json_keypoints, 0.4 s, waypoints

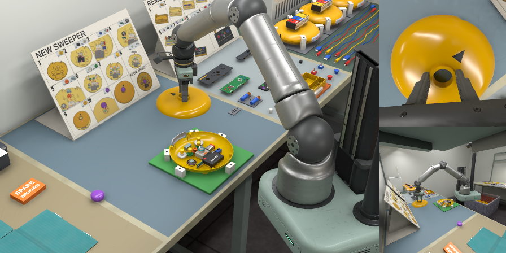R 145 -611 36, 0 0 -100, -21 -98 0, 42. Base. Camera 764 989 1112, -30 -76 -58, -93 37 0
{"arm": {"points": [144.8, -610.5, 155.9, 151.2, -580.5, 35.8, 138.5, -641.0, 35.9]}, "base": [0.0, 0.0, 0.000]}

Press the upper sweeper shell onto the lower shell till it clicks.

{"arm": {"points": [146.3, -605.2, 190.8, 151.7, -580.1, 70.7, 141.1, -630.9, 70.8]}}
